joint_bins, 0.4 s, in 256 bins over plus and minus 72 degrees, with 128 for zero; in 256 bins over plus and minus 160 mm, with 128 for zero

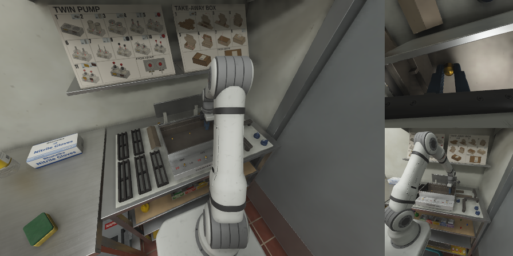R joints 20 30 102 0 48 -102, 562 -182 963, 0 0 -100, -99 14 0, 17. Torso joints 505. Base. Camera 1 121 1542, 68 -25 -68, -35 -94 0

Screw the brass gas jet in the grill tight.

128 128 128 128 129 170 0 128 128 128 128
